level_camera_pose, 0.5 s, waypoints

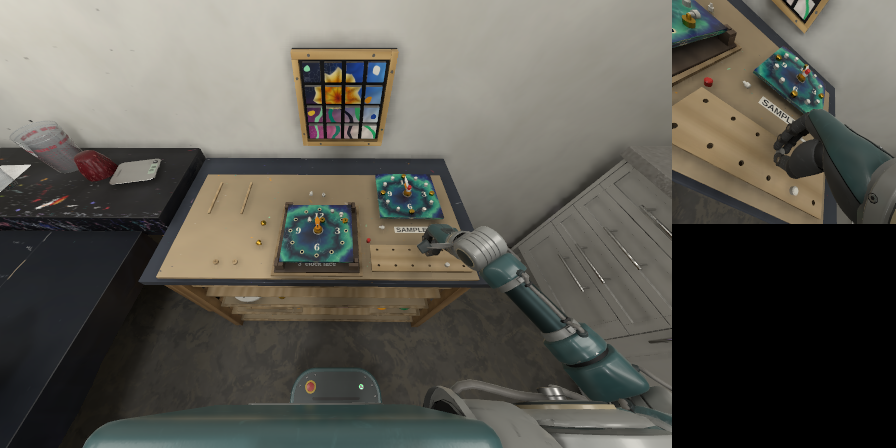R 277 597 336, -1 100 0, 0 0 100, 3, tips 16 38 124, 24 54 125, 6 57 125, -10 42 56, -22 42 51. Base. Head 0 54. Camera 1455, 0 81 59, 100 0 0
R569649334499600500500500600003t500500500i500500500m500500500r500500500l500500500 B500500500 E500500

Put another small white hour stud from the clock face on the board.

R584651339500600501500499600000t501516494i498493497m500491496
